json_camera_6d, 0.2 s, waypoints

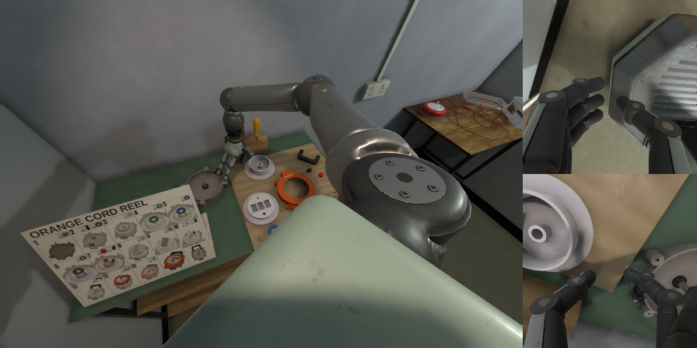R -107 -44 864, -3 65 76, -61 59 -53, 33, tips 0 -27 145, 23 103 129, 0 25 146, -23 99 132. L -248 864 722, 0 61 79, 69 -57 44, 13, tips 0 17 145, 23 -15 147, 0 -15 147, -23 -15 147. Base. Head -46 52. Camera 1537, 0 -62 -79
{"right": {"position": [-0.107, -0.044, 0.864], "rotation": [0.791, 0.480, -0.380, -0.612, 0.592, -0.525], "gripper": 0.033, "thumb": [0.000, -0.027, 0.145], "index": [0.023, 0.103, 0.129], "middle": [0.000, 0.025, 0.146], "ring": [-0.023, 0.099, 0.132]}, "left": {"position": [-0.248, 0.864, 0.722], "rotation": [-0.722, -0.548, 0.423, 0.692, -0.571, 0.441], "gripper": 0.013, "thumb": [0.000, 0.017, 0.145], "index": [0.023, -0.015, 0.147], "middle": [0.000, -0.015, 0.147], "ring": [-0.023, -0.015, 0.147]}, "base": [0.000, 0.000, 0.000], "head": [-0.798, 0.902]}

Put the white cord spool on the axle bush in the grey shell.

{"right": {"position": [-0.058, -0.060, 0.878], "rotation": [0.685, 0.571, -0.452, -0.727, 0.500, -0.470], "gripper": 0.033, "thumb": [0.000, -0.026, 0.145], "index": [0.023, 0.102, 0.129], "middle": [0.000, 0.025, 0.147], "ring": [-0.023, 0.103, 0.128]}, "left": {"position": [-0.248, 0.864, 0.722], "rotation": [-0.722, -0.549, 0.422, 0.692, -0.572, 0.441], "gripper": 0.014, "thumb": [0.000, 0.017, 0.145], "index": [0.023, -0.015, 0.147], "middle": [0.000, -0.015, 0.147], "ring": [-0.023, -0.015, 0.147]}, "base": [0.000, 0.000, 0.000], "head": [-0.798, 0.902]}
